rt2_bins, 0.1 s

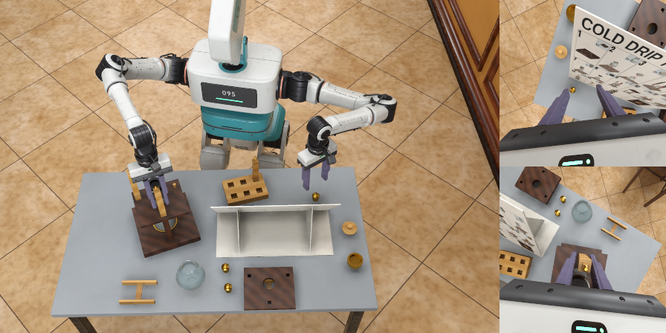R 574 -134 259, 22 14 -96, 56 -83 1, 32. L 361 351 218, 4 4 -100, 70 -71 0, 67. Base. Camera 1436 384 1655, -60 -15 -79, -21 98 -2

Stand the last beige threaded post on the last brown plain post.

0 128 128 136 128 128 128 191 128 128 128 128 128 128 121 128 128 128
